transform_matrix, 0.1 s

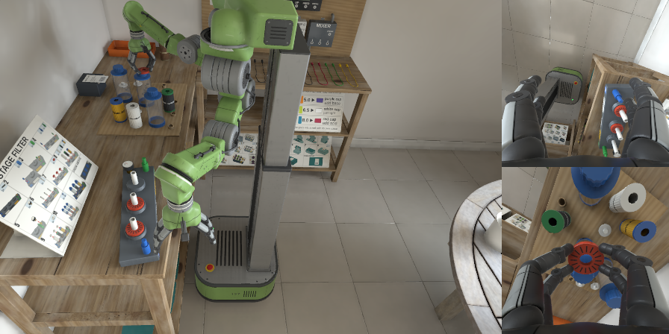R 478 -430 234, -2 1 -100, 84 55 -2, 36, tips 19 -24 146, 18 28 146, -18 29 146, -18 -27 146. L 180 510 222, 0 0 -100, 98 20 0, 126, tips 18 74 147, 18 -74 147, -18 -74 147, -18 74 147. Base. Camera 76 1009 965, -8 -73 -68, -100 4 8
right matrix: -0.548 0.836 -0.025 0.478 0.836 0.548 0.009 -0.430 0.021 -0.016 -1.000 0.234; gripper: 0.036; thumb: 0.019 -0.024 0.146; index: 0.018 0.028 0.146; middle: -0.018 0.029 0.146; ring: -0.018 -0.027 0.146
left matrix: -0.195 0.981 -0.001 0.180 0.981 0.195 -0.002 0.510 -0.001 -0.001 -1.000 0.222; gripper: 0.126; thumb: 0.018 0.074 0.147; index: 0.018 -0.074 0.147; middle: -0.018 -0.074 0.147; ring: -0.018 0.074 0.147
base: 0.000 0.000 0.000

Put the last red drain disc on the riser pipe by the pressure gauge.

right matrix: -0.548 0.835 -0.038 0.493 0.835 0.549 0.021 -0.379 0.038 -0.021 -0.999 0.230; gripper: 0.021; thumb: 0.018 -0.012 0.142; index: 0.018 0.010 0.141; middle: -0.018 0.008 0.140; ring: -0.018 -0.011 0.141
left matrix: -0.195 0.981 0.000 0.180 0.981 0.195 -0.002 0.510 -0.002 -0.001 -1.000 0.222
